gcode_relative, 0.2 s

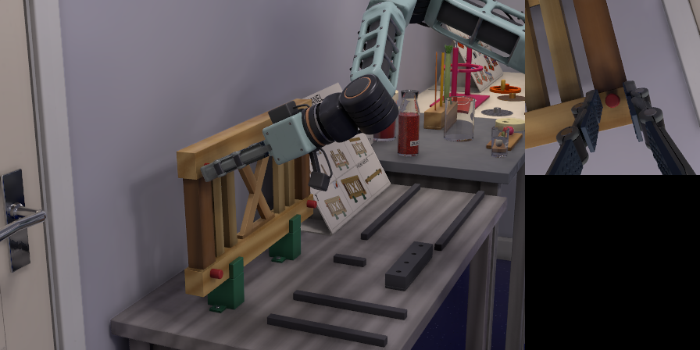R 551 342 1040, 90 6 -44, -6 100 1, 29. Base. Camera -190 1494 1419, 48 -83 -28, -87 -50 -2

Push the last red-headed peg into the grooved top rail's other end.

G91 G1 X1.9 Y-0.1 Z1.1 A-0.2 B0.1 C-0.1 S29.0
